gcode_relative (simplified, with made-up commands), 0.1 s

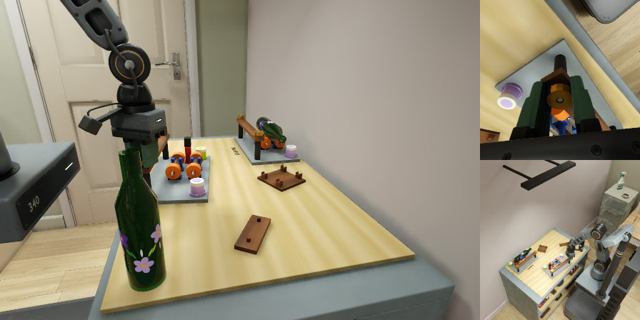R 364 23 110, 0 0 -100, -85 53 0, 26. Base. Camera 444 -528 317, 21 90 -37, 97 -22 1

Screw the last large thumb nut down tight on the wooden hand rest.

G91 G1 X0.0 Y0.0 Z0.0 A0.0 B0.0 C-11.2 S19.6
